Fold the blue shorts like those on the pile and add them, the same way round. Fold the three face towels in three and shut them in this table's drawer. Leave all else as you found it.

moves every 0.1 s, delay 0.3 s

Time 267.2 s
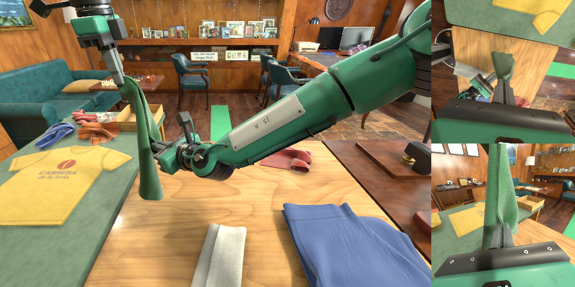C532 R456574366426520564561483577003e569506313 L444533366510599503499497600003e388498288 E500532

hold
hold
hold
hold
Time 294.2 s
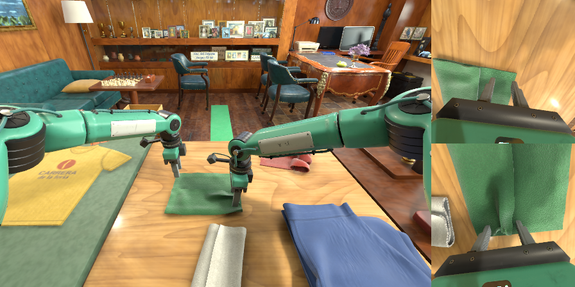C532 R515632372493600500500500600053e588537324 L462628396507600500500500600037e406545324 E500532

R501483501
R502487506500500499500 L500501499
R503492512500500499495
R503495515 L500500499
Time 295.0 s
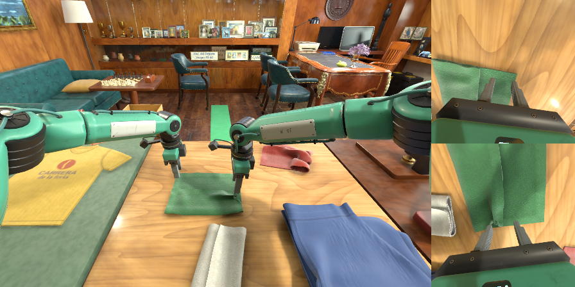C532 R516623379493600500500500600048e588535323 L462629396507600500500500600037e406546324 E500532

R503499516 L500500498
R502500515 L500500498
R501503515501500500497 L500500498
R502505514 L500501499
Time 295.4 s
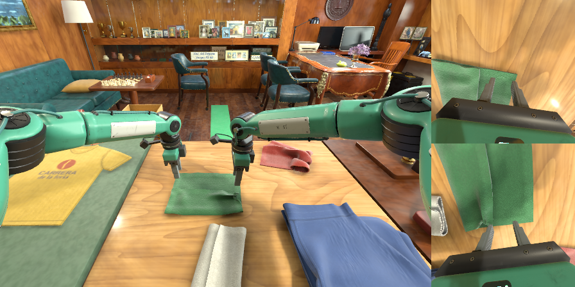C532 R517623387493600500499500600044e585538325 L462630396507600500500500600037e406546324 E500532

R502507514e490511504 L500501499
R502509513e488512505 L501501499
R501511510500500500497e489514505 L501502498
R501513506e492514504 L500505498
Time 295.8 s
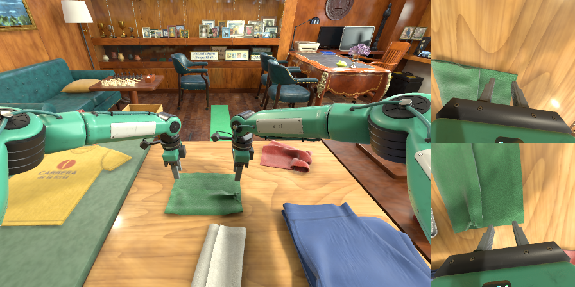C532 R518625393493600500500500600041e582541326 L462630396507600500500500600037e406546324 E500532

R501514502 L500506498
R501512500 L500507499
R500508500 L500507499
R500504499
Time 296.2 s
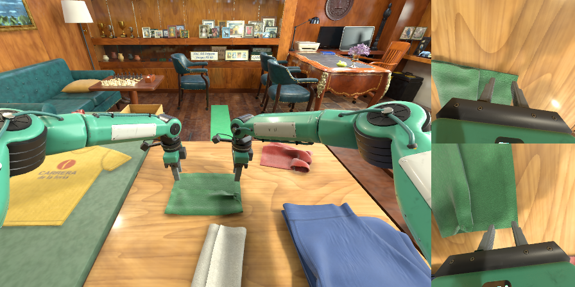C532 R518631396493600500500500600038e579546328 L462632396507600500500500600037e406547324 E500532

hold
hold
hold
L500499499
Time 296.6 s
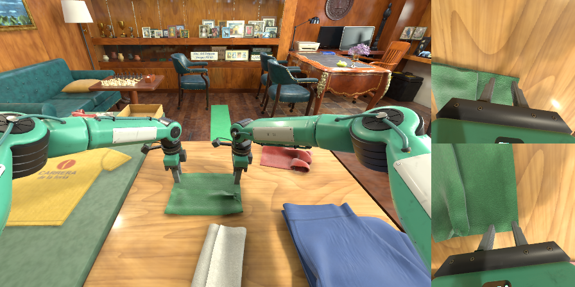C532 R518633396493600500500500600038e579547328 L462635396507600500500500600037e406549324 E500532

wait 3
L500499499
hold
hold
R500500499 L500500499
R500501499 L500501499
R500502499 L500502499
R500503499 L500503499
R500503499 L501503499
R500503499 L501503499
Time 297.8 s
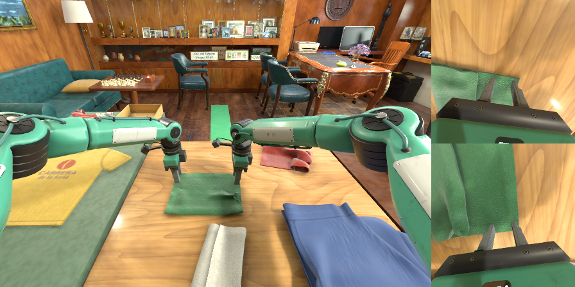C532 R518634396493600500500500600038e579548328 L462635396507600500500500600037e406549324 E500532

L501503499
L500504499
L500504499
hold
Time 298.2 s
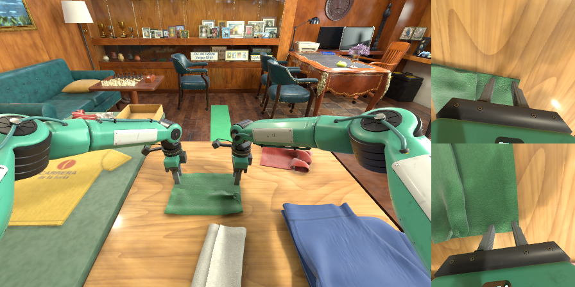C532 R518635397493600500500499600038e578548329 L462637396507600500500500600037e406550325 E500532

R500503498500500500490 L500503499500500500490
R500503497500500500490 L500504498500500500490
R500503497500500500490 L500503497500500500494
R500503497 L500503496
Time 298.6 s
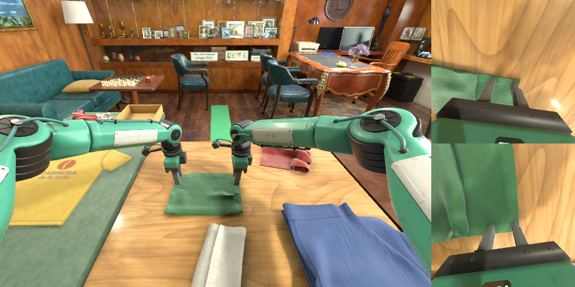C532 R518635397493600501500499600028e578548329 L462637396507600500499500600027e406550325 E500532

R500503496500500500495 L500504496500500500494
R500503495 L500503496
R500503496499500500493 L500503496499500500493
R500503496 L500504495
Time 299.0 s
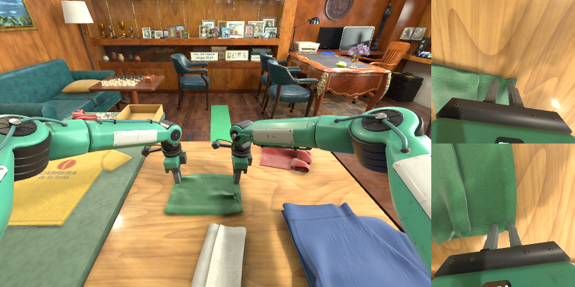C532 R518635396493600501500499600017e579548329 L462637395507600501499499600017e406550325 E500532

R500503496500500500497 L500504495500500500497
R501503495 L500503495
R501503495 L500503496
L499503496
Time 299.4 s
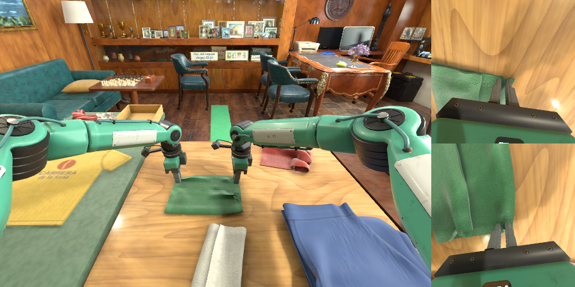C532 R518635395493600501500499600006e579547328 L463637394507600501499499600006e405550324 E500532

R500503497 L499503495
R500503497
hold
L500504498
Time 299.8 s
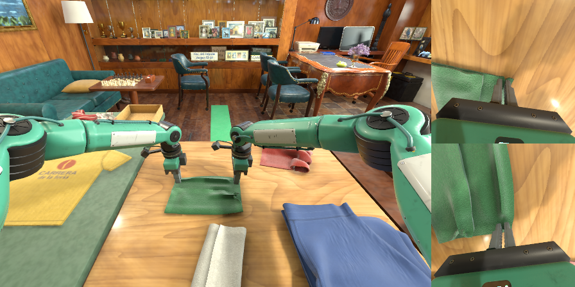C532 R518635394493600501499499600006e580547328 L462637394507600501499499600006e404549324 E500532

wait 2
R501500498 L500501498
R501497497 L500498497
R501493497499500500495 L500494496
R500489496 L500489495
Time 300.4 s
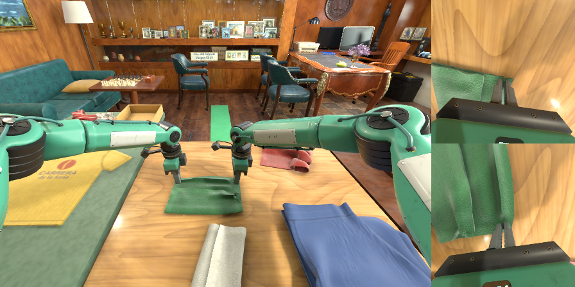C532 R518634394493600501499499600006e580547328 L463637393507600501499499600006e404549324 E500532

R500486495 L500486494
R500486493 L500487493
R500488493 L499489493
R500490492 L499490493
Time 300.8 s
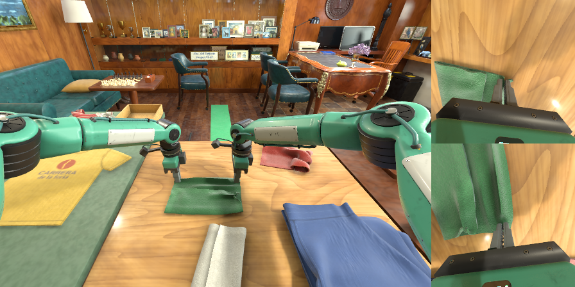C532 R518631392493600500499500600003e581544327 L463633392507600500499500600006e403547323 E500532

R500490491 L499491491
R500491489 L500493490
R500492489 L500494489
R500493488 L499494490
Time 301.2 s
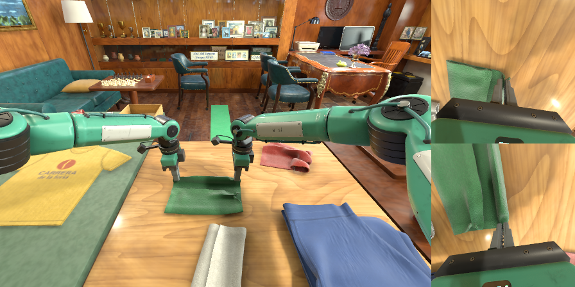C532 R518626389493600500499500600003e584541326 L462629388507600500499500600006e400544321 E500532

R500494488 L499495489e498495498
R500495487 L500497488
R500496487 L500498488
R500498487 L500499488
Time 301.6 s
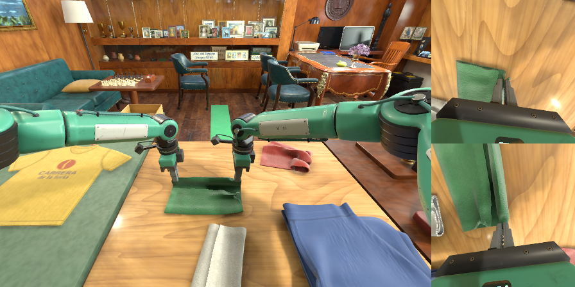C532 R518624385493600500499500600003e586537324 L462627385507600500499500600006e398541320 E500532

R500500487 L499501488
R500502487e502498499 L499504488
R499503488e501497499 L500506489
R500503489 L500507490
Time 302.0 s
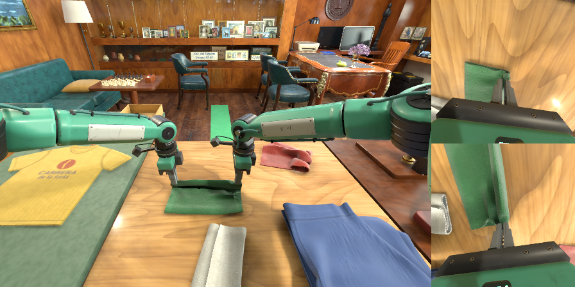C532 R517623379494600500499500600003e589535323 L462627380507600501499500600006e395540318 E500532

R500503492 L500507492
R500503494 L499505495
L500502497
L500500498
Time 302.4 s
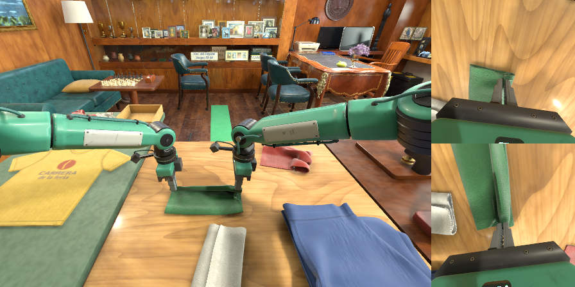C532 R517625375493600500499500600003e590534323 L462630376507600500499500600006e393541318 E500532

hold
hold
R500499498501500500500 L500497497
R500499496502500501523 L500495495500500500520
R500499492 L500495491
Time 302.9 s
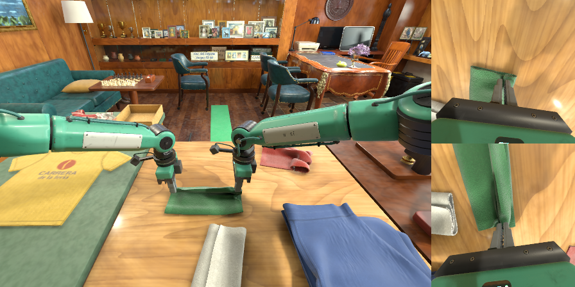C532 R517626374493600500499500600003e590534323 L462631375507600500500500600006e393541317 E500532

R500499488501500500519 L500497487500500500517
R500499485 L500500485
R500500484 L500501485
R500500485 L500501485e499496498
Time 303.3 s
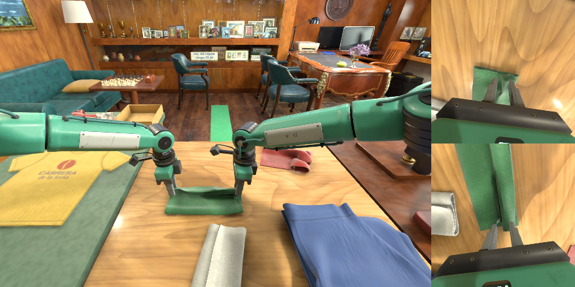C532 R517625372493600502500498600027e591533322 L461630372507600500499500600027e391540316 E500532

R500501486 L501500485e499496498
R500502486 L501501486
R500503485 L500502486
R500503486 L500502486
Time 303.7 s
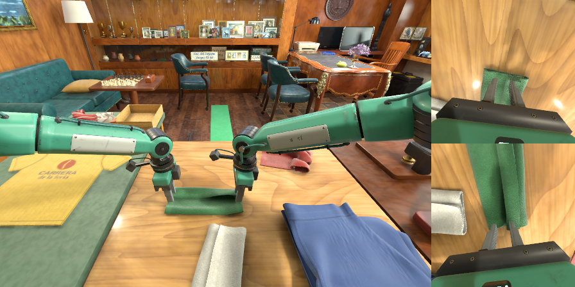C532 R517626366493600502500498600027e593531320 L462630366507600500500500600027e389537315 E500532

R500503486e499499500 L500500486
R500502485e499496499 L500498486
R500499485500500500503 L500497485500500500503
R500496488 L500494487
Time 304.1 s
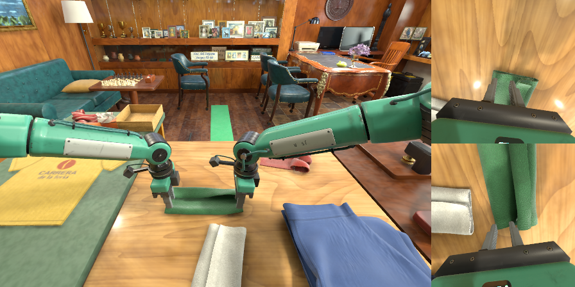C532 R517628360493600502500498600027e594530320 L462631360507600500500500600027e387537313 E500532

R500493491 L501490490
R500489493 L501487493
R500486495 L500486496
R500485496 L500486497
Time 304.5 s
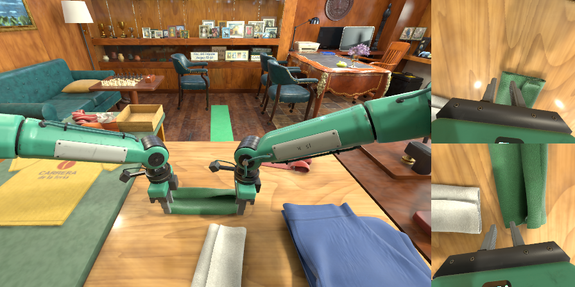C532 R517626355493600502500498600030e595527318 L462628355507600500500500600030e385535311 E500532

R501486497 L500487497
R501488498 L501489497
R500491499 L501492498
R500495499 L500495499
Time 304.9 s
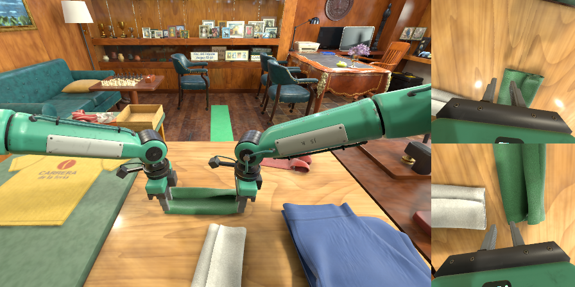C532 R517621354493600502500498600030e596524317 L462623354507600500500500600030e384533310 E500532

Le503498501
hold
hold
R500499502499500501504 L501499502499500499504
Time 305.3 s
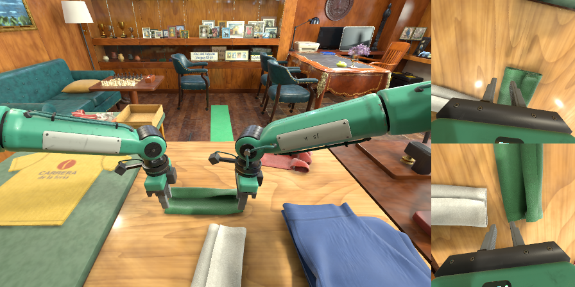C532 R517619353493600502500498600030e597523316 L462621354507600500500500600030e384531309 E500532

R499498506497500501508 L502499506498500499508
R499498511495500502500 L504499510496500498500
R498498514494501503504 L505499512495500497504
R498499515493501503500 L505498514494500497500
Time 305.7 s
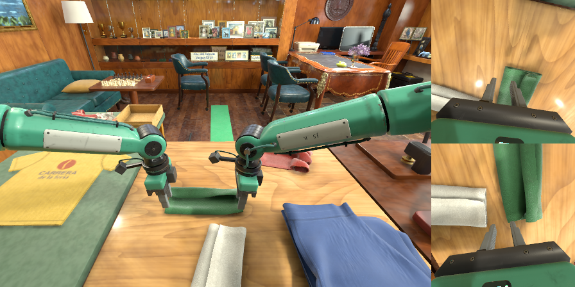C532 R517618356492600499500501600038e597525317 L462621356508600498500502600038e384532310 E500532

R498498515493500503505 L504498514494500497505
R498498515493500504500 L505498514493499497500
R497498515492500504505 L505499513493499496505
R497499515492501504500 L504499513493500496500
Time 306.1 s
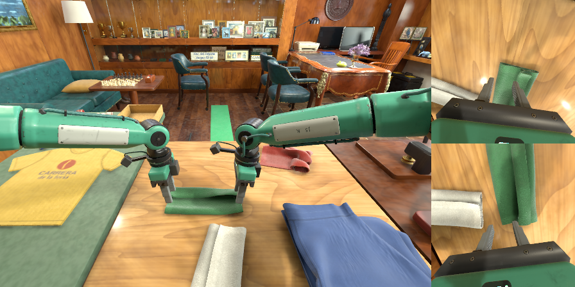C532 R516618361488599490500510599047e596531319 L464621361512599490500510599047e387536313 E500532

R496500514492501504504 L503499513492500496504
R496502514492501504500e486516509 L504501514492499496500
R496504513493501503504e485517509 L504503513493499497504
R496508511493501503500e486521509 L503507510493499497500
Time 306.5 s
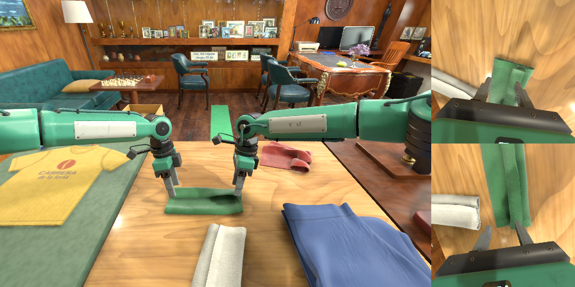C532 R514617368482596478500522597056e593538323 L465621368518596478500522598056e391542317 E500532

R497511507493501504500e488522508 L502509507493499496500
R498514503 L501512503
R499515499499500501500 L501514499e506508504
R500512497 L500511497
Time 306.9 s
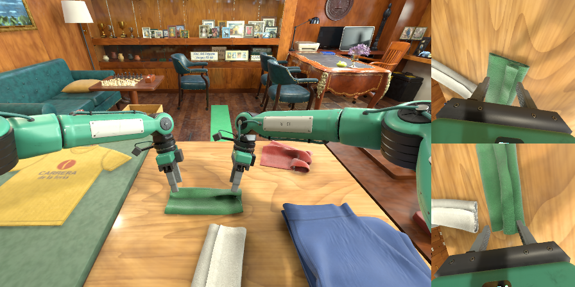C532 R512621373476592468500533594060e588545326 L467624372523592468500533594060e396548320 E500532

R501509496 L500508497
R501505498
R500501499 L500501499
R500499499
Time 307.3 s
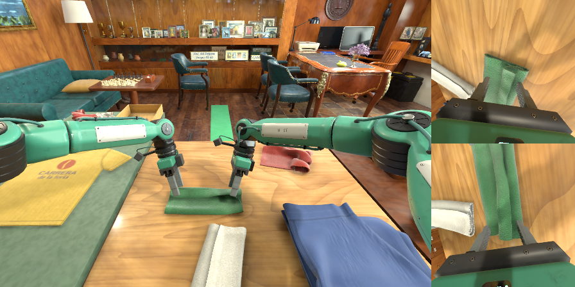C532 R512627373476591466499534594060e588549327 L467629372524591467500534594060e397550321 E500532

hold
hold
R500499498 L500499497
R500499496 L500499496499499500500
R500498494 L500499494
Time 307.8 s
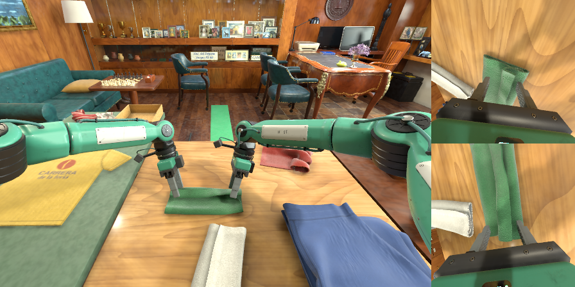C532 R512627373476591467500534594060e588549326 L467629372524591468500533594060e397550321 E500532

R501498492 L500499492
R501497492 L499498492
R501496493 L500497493
R500495494 L500496493
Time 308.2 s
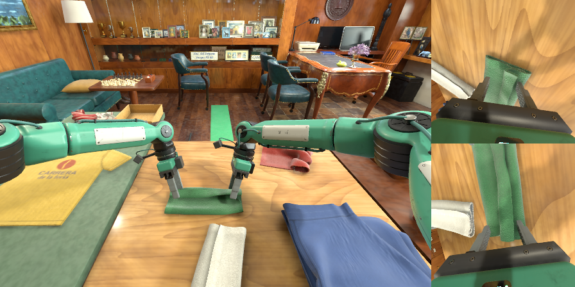C532 R512627371476591467500534594060e589548326 L467629370524591467499534594060e395550320 E500532

R500494494 L500495494
R500494494 L500495494
R500494494 L501495494
R500494494 L501496494
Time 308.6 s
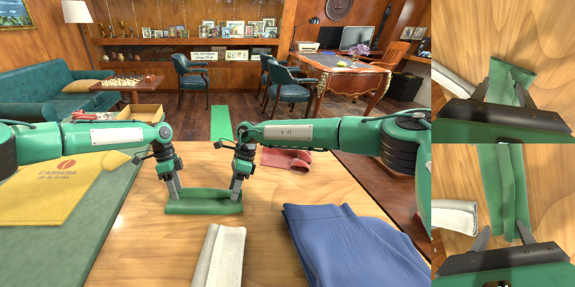C532 R512625368476591467500534594060e591547325 L467628368524591467499534594060e394549319 E500532

R500494493 L500496494
R500494494 L500496493
R500494494 L500496493
R501496494 L500497495
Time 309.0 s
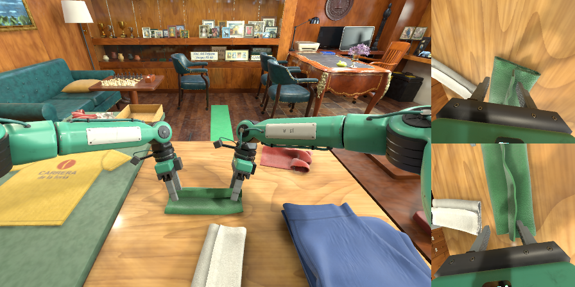C532 R512623366476591467500534594060e592545324 L467627365524591467499534594060e392548319 E500532

R501497496 L500498496
hold
hold
hold
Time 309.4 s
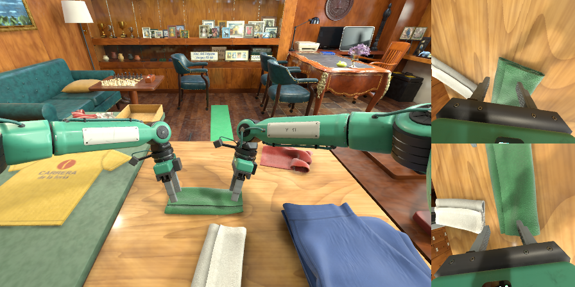C532 R512622364476591467500534594060e594544324 L467626364524591467499534594060e391547318 E500532

hold
R501491500503500498497 L501490498502500501497
R504481503507500497493 L501479498506500501494
R510470508511499496500 L502468498510501502500e496476492
R515465512513498496500e505471489 L503464497511502502500e497473492
R515470512512495497500 L504470498509505502500e500480494
